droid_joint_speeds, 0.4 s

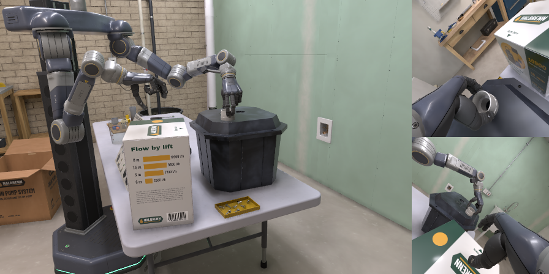R joints 44 13 -26 127 55 -91 -32, 420 -141 935, 30 29 -91, 66 63 42, 67, tips 15 6 125, 24 88 125, 7 87 125, -10 40 66, -21 39 59. L joints 17 62 -43 52 66 -77 -48, 634 97 852, 0 0 -100, -43 90 0, 46, tips 25 -16 124, 23 -77 125, 4 -76 125, -10 -43 56, -22 -42 51. Torso joints 513. Base. Camera 953 -1107 1107, -32 91 -28, 95 32 -4

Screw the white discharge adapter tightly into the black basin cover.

[0.00, 0.00, 0.00, 0.00, 0.00, 0.00, 0.00, 0.30, 0.000, 0.000, 0.000, 0.000, 0.000, 0.000, 0.000, 0.000, 0.000, 0.000, 0.000, 0.000, 0.000, 0.000, 0.000, -0.02, 0.02, 0.01, -0.05, 0.01, 0.01, -0.02, 0.68, 0.000, 0.000, 0.000, 0.000, 0.000, 0.000, 0.000, 0.000, 0.000, 0.000, 0.000, 0.000, 0.000, 0.000, 0.000, 0.000, 0.000, 0.000, 0.000]
